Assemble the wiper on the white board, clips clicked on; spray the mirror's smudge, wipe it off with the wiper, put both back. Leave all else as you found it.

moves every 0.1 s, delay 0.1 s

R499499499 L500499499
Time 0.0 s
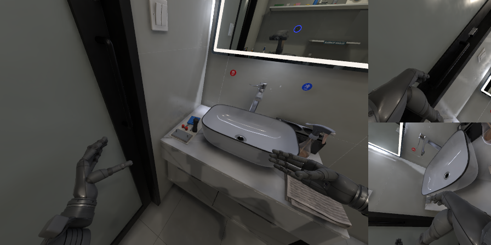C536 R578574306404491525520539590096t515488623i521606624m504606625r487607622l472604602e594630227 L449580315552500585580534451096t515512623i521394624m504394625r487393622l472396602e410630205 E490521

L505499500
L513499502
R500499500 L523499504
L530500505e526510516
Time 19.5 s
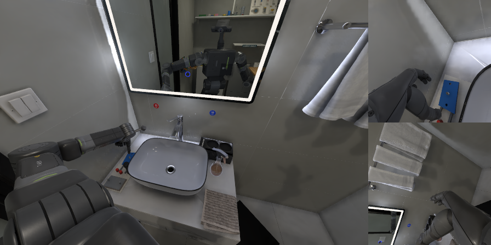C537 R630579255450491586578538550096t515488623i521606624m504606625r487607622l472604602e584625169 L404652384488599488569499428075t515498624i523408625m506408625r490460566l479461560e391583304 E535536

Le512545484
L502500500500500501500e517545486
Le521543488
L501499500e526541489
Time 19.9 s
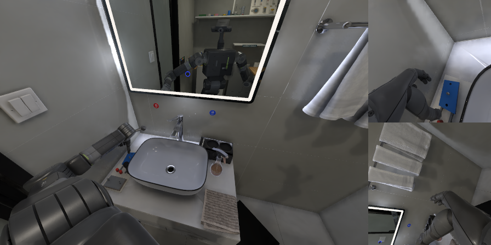C537 R630579255450491586578538550096t515488623i521606624m504606625r487607622l472604602e584625169 L404652384488599488569500428075t515498624i523408625m506408625r490460566l479461560e398602298 E535536

Le529539491
Le532536494
Le535533496
Le538529498
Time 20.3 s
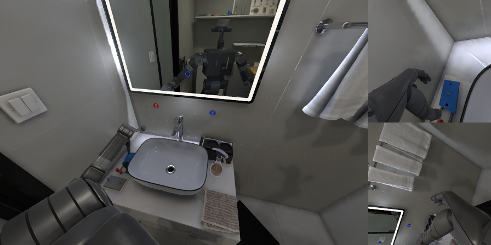C537 R630579255450491586578538550096t515488623i521606624m504606625r487607622l472604602e584625169 L404652384488599488569500428075t515498624i523408625m506408625r490460566l479461560e411617296 E535536

Le541526501
Le542522503
L501500500e529514502
Le512505501
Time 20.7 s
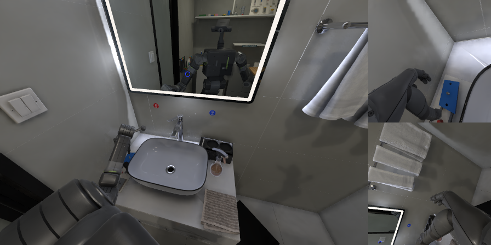C537 R630579255450491586578538550096t515488623i521606624m504606625r487607622l472604602e583625169 L404652384488599488569500428075t515498624i523408625m506408625r490460566l479461560e424625296 E535536

hold
hold
hold
L500505503501494500500t500503500i500497500m500497500
L499512505502487500500
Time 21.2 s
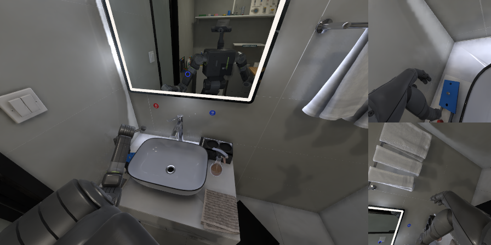C537 R630579255450491586578538550096t515488623i521606624m504606625r487607622l472604602e584625169 L404652384488599488569500428075t515498624i523408625m506408625r490460566l479461560e428626297 E535536

L498522509502478500500
L497529512503470500500
L498533513504466500500
L498533513505466500500
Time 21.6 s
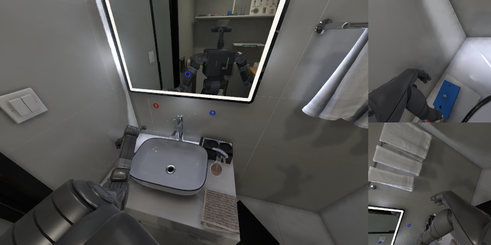C537 R630579255450491586578538550096t515488623i521606624m504606625r487607622l472604602e583625169 L403663388492599488590502457081t515501624i523405625m506405625r490460566l479461560e437625306 E535536

L497529511504471500500
L497524508503478500500
L498521504502486500500
L500519502
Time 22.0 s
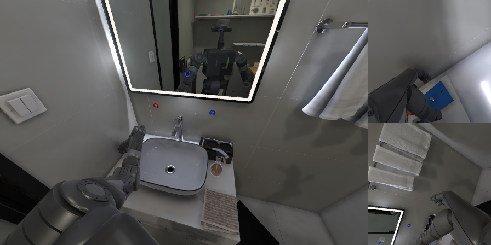C537 R630579255450491586578538550096t515488623i521606624m504606625r487607622l472604602e583625169 L402675392497600491600503494081t515501624i523405625m506405625r490460566l479461560e442617318 E535536

L500515500500498500500
L500512499t500497500i500503500m500503500
L500507500t500495500i500506500m500505500
Lt500495500
